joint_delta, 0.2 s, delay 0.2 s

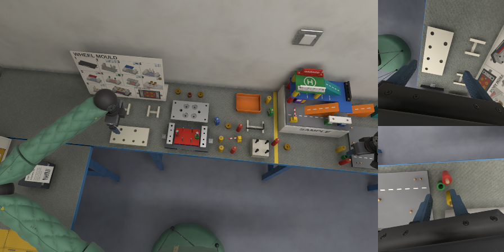R joints 86 94 -80 99 91 -96 0, 574 -783 89, 0 0 -100, -7 100 0, 39. L joints 106 58 -95 111 -79 95 137, 709 308 172, 0 0 -100, 99 -11 0, 102. Torso joints 494. Base. Camera 280 -7 1248, 35 0 -94, 0 -100 0

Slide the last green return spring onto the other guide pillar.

R506503459501494536498500 L499501499501499499500500 T502 B500500500
